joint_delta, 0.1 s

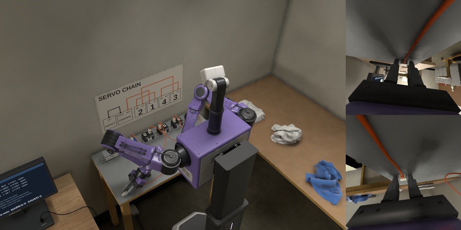R joints 98 -6 40 111 68 101 -12, 276 -156 19, -2 -74 -67, 100 -3 0, 26. L joints 106 36 18 128 30 99 -24, 296 387 19, 3 75 -67, -100 4 0, 26. Torso joints 790. Base. Camera -698 775 1550, 60 -43 -67, -58 -81 0

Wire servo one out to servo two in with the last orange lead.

L501502499501498499502500 B500500500
